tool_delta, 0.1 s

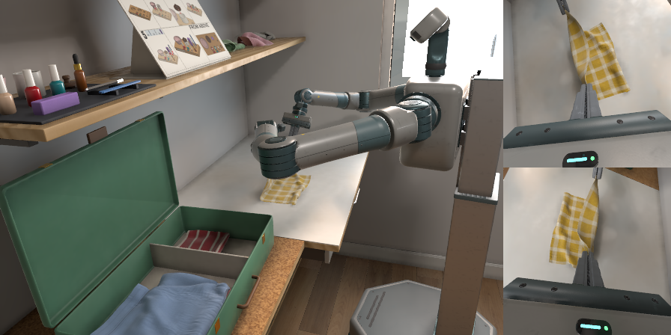R 132 608 1685, -33 83 -45, -92 -17 36, 2. L 38 609 1442, 5 83 55, 84 26 -47, 2. Base. Camera 738, -2 38 93, 100 7 0

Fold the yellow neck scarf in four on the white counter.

R497475506492499494499 L501525506508497506498 B500500500
